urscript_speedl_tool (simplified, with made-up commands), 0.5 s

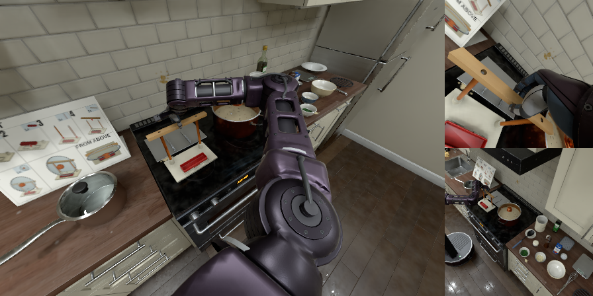R -176 375 467, 5 99 10, -58 -5 82, 17, tips 12 24 104, 21 53 106, 5 54 105, -9 36 48, -17 33 44. Base. Camera 579, 0 74 67, 100 0 0

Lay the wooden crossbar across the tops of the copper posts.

speedl(in_tool([0.003, -0.001, 0.015, 0.00, 0.00, 0.00]), a=5)
rq_move(249)
set_thumb([0.000, 0.000, 0.000])
set_index([0.000, 0.000, 0.000])
set_middle([0.000, 0.000, 0.000])
set_ring([0.000, 0.000, 0.000])
set_little([0.000, 0.000, 0.000])
set_base([0.000, 0.000, 0.000])
